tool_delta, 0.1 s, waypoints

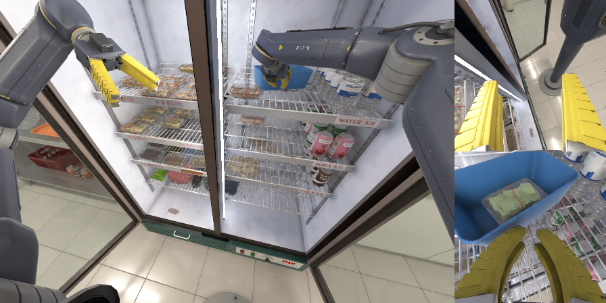R 239 211 720, 47 62 63, 80 0 -60, 17. L -240 149 417, 68 64 -35, -46 0 -89, 100. Camera 475, 0 65 76, 100 0 0

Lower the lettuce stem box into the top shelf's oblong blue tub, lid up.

R521529453500500500542 L501500500500500500499
